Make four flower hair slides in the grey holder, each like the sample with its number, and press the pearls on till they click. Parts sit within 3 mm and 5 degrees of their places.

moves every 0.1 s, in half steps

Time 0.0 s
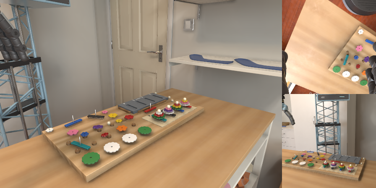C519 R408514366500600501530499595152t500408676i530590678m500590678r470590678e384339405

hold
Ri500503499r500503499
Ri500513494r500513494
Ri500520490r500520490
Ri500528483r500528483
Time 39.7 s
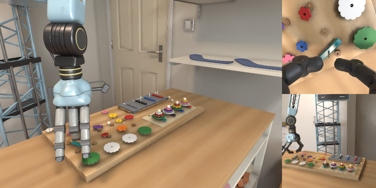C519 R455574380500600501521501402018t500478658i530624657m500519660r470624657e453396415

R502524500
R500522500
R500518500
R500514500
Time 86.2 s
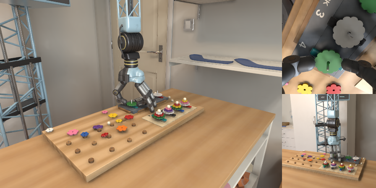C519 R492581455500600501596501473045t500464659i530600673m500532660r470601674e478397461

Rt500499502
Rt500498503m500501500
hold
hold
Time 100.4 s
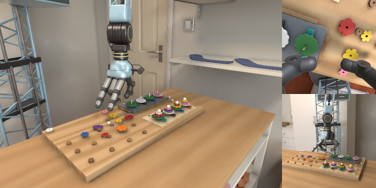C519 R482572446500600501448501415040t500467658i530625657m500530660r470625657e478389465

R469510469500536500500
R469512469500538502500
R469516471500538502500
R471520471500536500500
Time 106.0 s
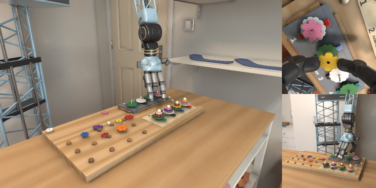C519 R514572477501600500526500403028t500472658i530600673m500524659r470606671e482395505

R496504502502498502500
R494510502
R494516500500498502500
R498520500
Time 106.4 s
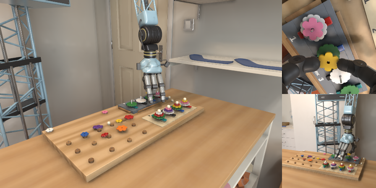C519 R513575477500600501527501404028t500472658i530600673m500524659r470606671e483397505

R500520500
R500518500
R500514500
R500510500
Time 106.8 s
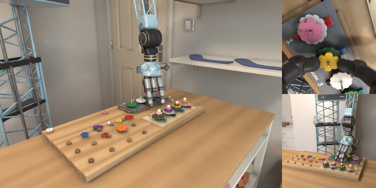C519 R513578477500600501527501404028t500472658i530600673m500524659r470606671e484401505

hold
hold
hold
Rt500502499m500498500r500502498
Rt500499500m500499500r500501500
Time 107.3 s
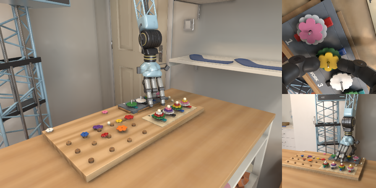C519 R513579477500600501527501404028t500472658i530600673m500524660r470606672e484401504

R500500500m500501500
Rr500502499
Rt500499500m500501500
Rt500498500m500502500r500499501
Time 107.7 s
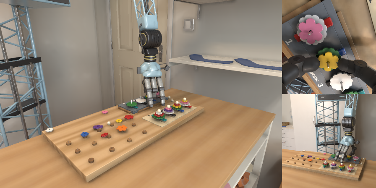C519 R513579477500600501527501404030t500472658i530600673m500525660r470607671e484401504

Rt500495500i500503498m500505500r500502499
Rt500496500i500512493r500509493
Ri500514491r500512491
Ri500513492r500513490
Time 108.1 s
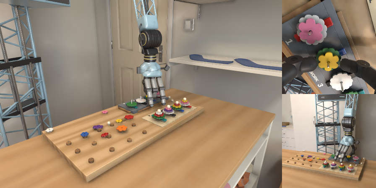C519 R513579477500600501527501404038t500468658i530609668m500530660r470613666e484401504

Ri500510493m500501500r500510492
Ri500508495r500506494
R500494500i500507495
R500486500i500505496r500503497
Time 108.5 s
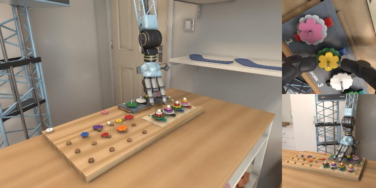C519 R513578477500600501527501404040t500467658i530621660m500530660r470620661e484401504

R496474496500504500500i500503497r500503497e496478506
R490466488500510500500r500503497e494470504
R481466477500518500500r500503497e494468490
R471476463500528500500r500503497e495472476
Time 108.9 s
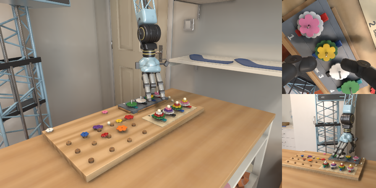C519 R511572475500600501520501402040t500467658i530624657m500530660r470618662e482395504

R466486455500534500500r500503497
R464492453500536500500r500503497
R466492455500536500500r500503497
R464496455500536502500r500504496
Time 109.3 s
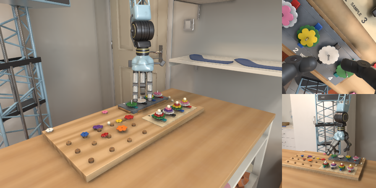C519 R504570465500600501493501400040t500467658i530624657m500530660r470616664e482391495

R464498457500536502500r500505496
R466500455500536500500r500506495
R464500455500536500500r500505496
R464500455500536500500r500505496e497498462
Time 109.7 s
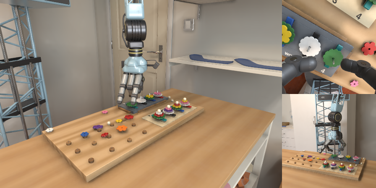C519 R496569455500600501466501406040t500467658i530624657m500530660r470619662e481390485

R466500455500536500500r500505496e497500464
R466502457500536500500r500505496e496500458
R464504455500534500500e494502456
R464502453500534500500e494502458
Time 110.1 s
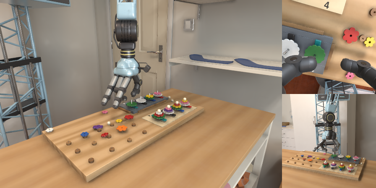C519 R489570445500600501442501419040t500467658i530624657m500530660r470623658e480390476

R464502455500536502500r500502498e494502460
R466504457500536502500e494506460
R466506457500536500500e492506458
R466506455500536500500
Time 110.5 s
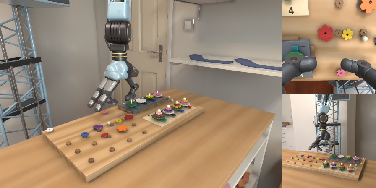C519 R481571436500600501422501437040t500467658i530624657m500530660r470623659e478390467

R464506455500536500500
R464506455500536500500
R464508455500534500500
R464510455500534500500
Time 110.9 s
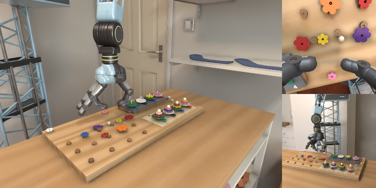C519 R474572426500600501408501461040t500467658i530624657m500530660r470623659e476392457

R464510457500536500500
R466510457500536502500e491514466
R466512457498536502500e491516468
R468516457498534500500e489518464
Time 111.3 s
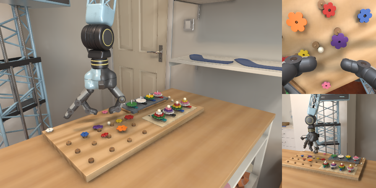C519 R466575416499600501401500487040t500467658i530624657m500530660r470623659e473395448

R471518465500528500500
R481518475500518500500
R490514488500510500500
hold
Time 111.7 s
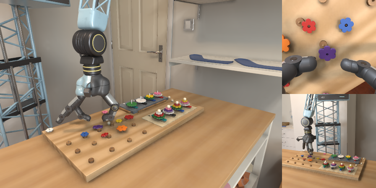C519 R462578411500600501400500503040t500467658i530624657m500530660r470623659e471399442

hold
hold
hold
R502506500
R504512500498500498500
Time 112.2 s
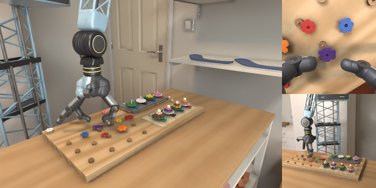C519 R462579411500600501400500503040t500467658i530624657m500530660r470623659e472399442

R504520500
R502522498
R502522498
R502518500
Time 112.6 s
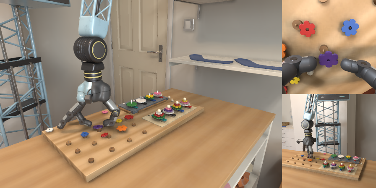C519 R462584410501600501400501503040t500467658i530624657m500530660r470623659e472403441

R500514502
R500508500
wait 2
R500500500
hold
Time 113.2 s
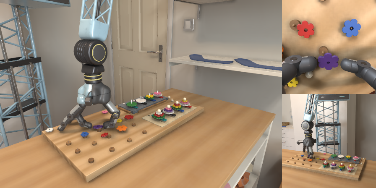C519 R462586410501600500400501503040t500467658i530624657m500530660r470623659e472405441

Rt500502500m500498500r500502498
Rt500506500m500495500
hold
Rm500495500
Rt500503500m500495500
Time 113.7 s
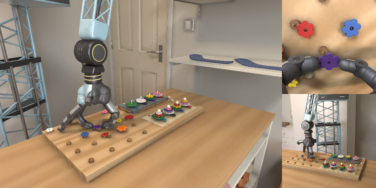C519 R462586410501600500400501503031t500472658i530624657m500526660r470622659e472405441

Rt500499500i500499501m500498499r500502498
Rt500500499i500494505m500496498r500499501
Ri500493506r500495504
Rt500503498i500492506m500495498r500493505
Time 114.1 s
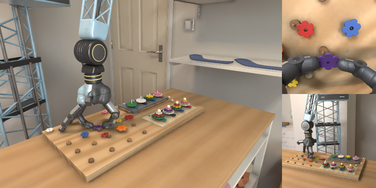C519 R462586410501600500400501503030t500471658i530620661m500524660r470620661e472405441

R500492500i500492506r500493505
R502484500i500492506m500496499r500492506
R504474502500498500500t500503499i500492505r500492505e500476508
R504466508500492500500i500492505r500492505e501468516
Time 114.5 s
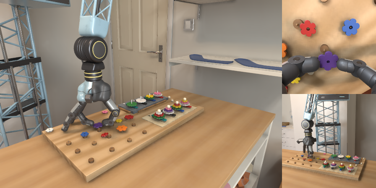C519 R463582411501600500400501502028t500472657i530611668m500523660r470611668e472402442

R513466521500480500500i500492505m500496499r500494504e507468528
R523468531500470500500t500503500i500493504r500493504e511470538
R527476537500466500500e512480540
R527482539500464500500e512484540
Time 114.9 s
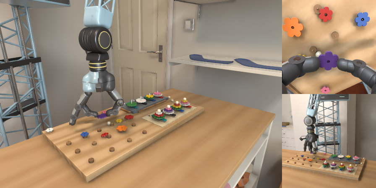C519 R467576416501600500401501483028t500473658i530602673m500524660r470602673e474396449

R529484539500464500500t500503499i500498501m500495498r500498501e512486542
R527486537500464500500e511488538
R527488537502464500500e511490538
R529490539502464500500e510490540
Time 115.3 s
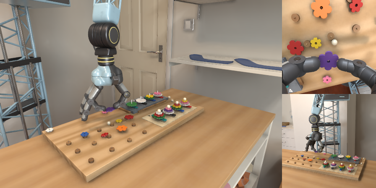C519 R473573425501600501410501456028t500473658i530601673m500524660r470601674e476393458

R529490537500464500500
R529490537500464500500
R527492537500466500500
R527494539500466500500
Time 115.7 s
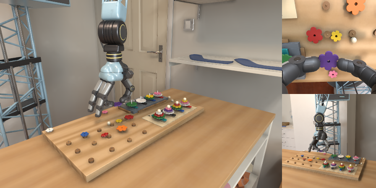C519 R479571433501600501425501434028t500473658i530600673m500524660r470601674e478391466

R527494539500464500500
R529494537500464500500
R529494537500464500500e506496540
R529496537500464500500e506496540
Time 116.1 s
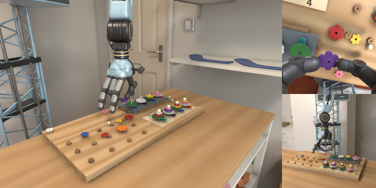C519 R485569441500600501446501416028t500473658i530600673m500524660r470601674e480390474

R529496537500464500500e505496536
R529496537500464500500e505498536
R529496537500464498500e503496532
R527498537500464498500e503498532
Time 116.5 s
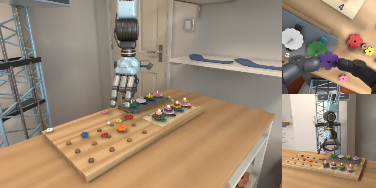C519 R491569449501600501471501404028t500473658i530600673m500524660r470601674e481389482

R527500539500464500500e503500532
R529500537500466500500
R529502537500466500500
R527502537500464500500
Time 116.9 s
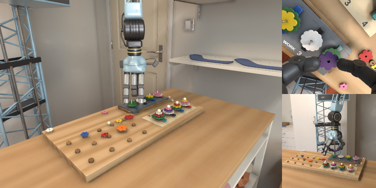C519 R497569457501600501497501400028t500473658i530600673m500524660r470601674e481390489

R527506537500464500500
R527510535500466500500
R521514527500474500500
R513514519500484498500
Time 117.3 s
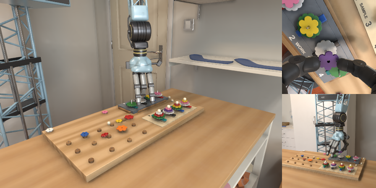C519 R502571465500600501522501402028t500473658i530600673m500524660r470601674e482392495

R506510508500492498500
hold
hold
hold
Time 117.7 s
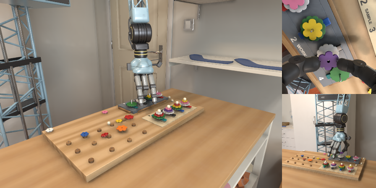C519 R503572466501600501526501403028t500473658i530600673m500524660r470601674e482393494

R498506500496500502500
R494514500494498502500
R496520504
R498524502
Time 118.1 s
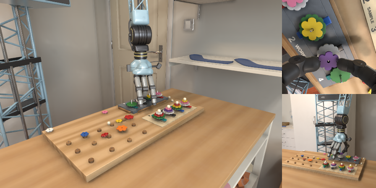C519 R503575466500600498526498404028t500473658i530600673m500524660r470601674e483395496

R498522498
R500514498
R502506500
hold
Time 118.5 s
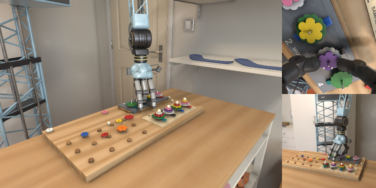C519 R502578466500600498526498404028t500473658i530600673m500524660r470601674e483398495

hold
hold
Rt500502499m500496498
Rt500501500m500498500
Rt500499500m500501500
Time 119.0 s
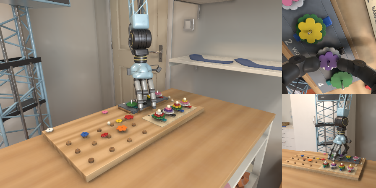C519 R502578466500600498526498404028t500473658i530600673m500524661r470601674e483398495

hold
Rt500498500m500501500
Rt500498500i500503498m500503500r500503498
Rt500495500i500513492m500506500r500513492
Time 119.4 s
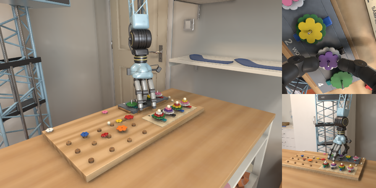C519 R502578466500600498526498404031t500471658i530602672m500526660r470602673e483398495

Ri500518489r500516490
Ri500517489r500517488
Ri500511492r500512491
Ri500506495r500508494
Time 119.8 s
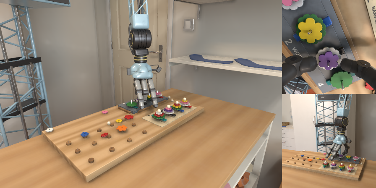C519 R502578466500600498526498404040t500467658i530621660m500530660r470622659e483398495

Ri500504496
R500498500r500501499
R500490500r500502498e498490508
R498480498e498486510
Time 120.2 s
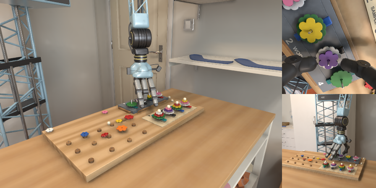C519 R502577466500600498526498404040t500467658i530624657m500530660r470623659e483398495

R496470490500498500500
R493464480500496500500
R484472459500492500500
R478482439502488500500
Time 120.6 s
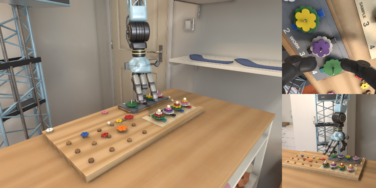C519 R500570460501600498531498405040t500467658i530624657m500530660r470623659e482391491

R471494419504484502500
R467504411504482502500e489500408
R469512413502482500500e487510407
R471520419502482500500e487520413
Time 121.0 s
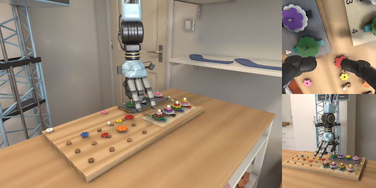C519 R494572441500600500543500410040t500467658i530624657m500530660r470623659e480391472

R475526431502486500500e489524426
R480530447500490500500e490526440
R489528470500494500500e494522460
R495522486e499522480
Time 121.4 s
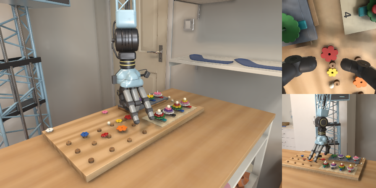C519 R490578432500600502550501413040t500467658i530624657m500530660r470623659e478397459

R498512496e500512492
Re500504498
Re498498496
hold
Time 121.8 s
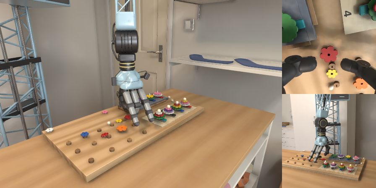C519 R490579431500600501549501413040t500467658i530624657m500530660r470623659e478398458

hold
R502506500
R502512500
R500520500
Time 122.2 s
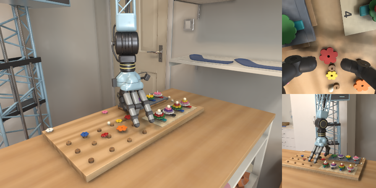C519 R490581431500600501549501413040t500467658i530624657m500530660r470623659e478399457

R500524500
R500522500
R502516500
R500512500
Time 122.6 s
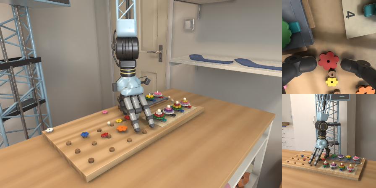C519 R490585431500600501549501413040t500467658i530624657m500530660r470623659e478403456

R500510500
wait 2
Rm500501500
hold
Rt500503500m500499500r500502498
